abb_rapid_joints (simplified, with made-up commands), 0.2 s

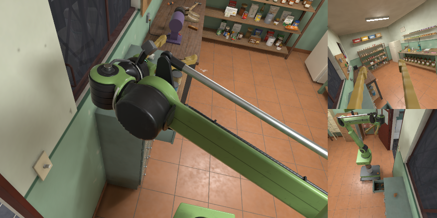R joints 19 -22 80 -86 99 -84, 282 -346 811, -48 -88 -7, -87 48 -9, 96. Torso joints 323. Camera 265 201 1151, 3 -67 -74, -98 -18 12
MoveAbsJ [19.5,-21.7,79.7,-85.5,99.0,-83.6], v10, fine, tool0;
g_MoveTo 96.0;
Set_torso [323.3];

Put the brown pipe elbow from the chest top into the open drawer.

MoveAbsJ [19.4,-21.8,79.9,-85.6,99.1,-83.6], v10, fine, tool0;
g_MoveTo 62.0;
